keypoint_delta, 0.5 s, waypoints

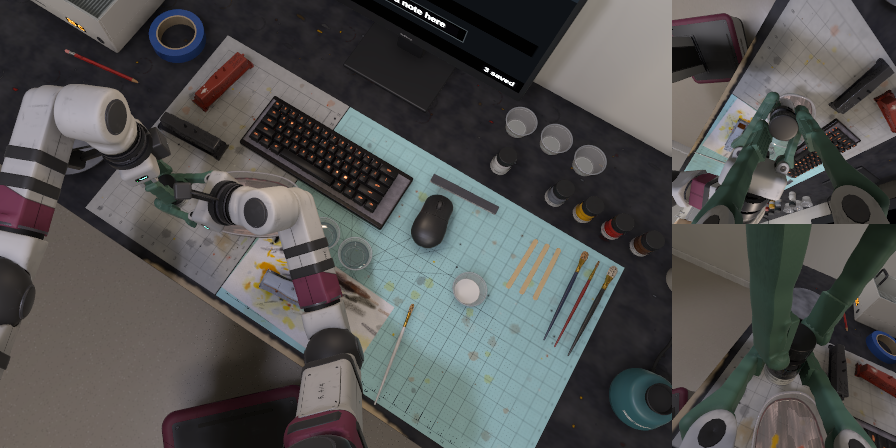R -254 877 317, -83 48 29, 33 -1 94, 29. L -253 830 318, 14 99 -5, -37 10 92, 33. Camera 1015, 2 96 29, 100 -2 0

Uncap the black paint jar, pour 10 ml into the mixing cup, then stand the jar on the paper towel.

R501500499510499528490500473 L499498500501498461498502540
